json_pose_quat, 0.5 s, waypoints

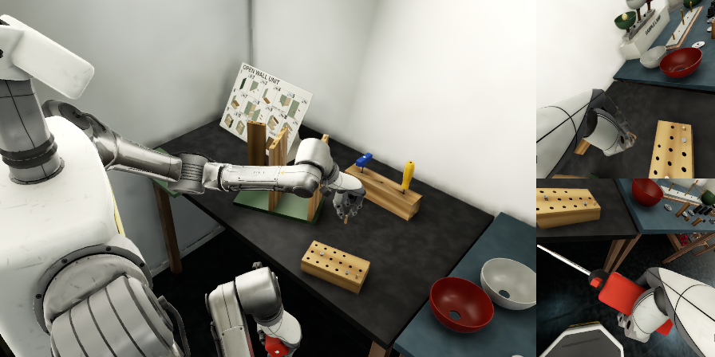R 372 -86 827, -30 25 -92, 76 -52 -39, 0, tips 17 40 129, 24 57 131, 6 49 130, -11 56 129. L 717 81 947, 1 0 -100, -97 26 -1, 0, tips 17 -40 134, 17 -60 135, 7 -47 74, -11 -45 66. Base. Camera 96 -550 1736, 40 68 -61, 87 -50 0
{"right": {"position": [0.372, -0.086, 0.827], "rotation": [0.184, -0.869, -0.452, 0.077], "gripper": 0.000, "thumb": [0.017, 0.040, 0.129], "index": [0.024, 0.057, 0.131], "middle": [0.006, 0.049, 0.130], "ring": [-0.011, 0.056, 0.129]}, "left": {"position": [0.717, 0.081, 0.947], "rotation": [0.003, -0.609, 0.793, -0.003], "gripper": 0.000, "thumb": [0.017, -0.040, 0.134], "index": [0.017, -0.060, 0.135], "middle": [0.007, -0.047, 0.074], "ring": [-0.011, -0.045, 0.066]}, "base": [0.000, 0.000, 0.000]}

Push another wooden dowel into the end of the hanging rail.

{"right": {"rotation": [0.184, -0.871, -0.450, 0.078], "thumb": [0.011, 0.062, 0.121], "index": [0.022, 0.045, 0.127], "ring": [-0.012, 0.055, 0.128]}, "left": {"position": [0.713, 0.176, 1.027], "rotation": [-0.001, -0.614, 0.790, 0.001], "thumb": [0.017, -0.043, 0.132], "index": [0.018, -0.057, 0.134], "ring": [-0.011, -0.044, 0.066]}}
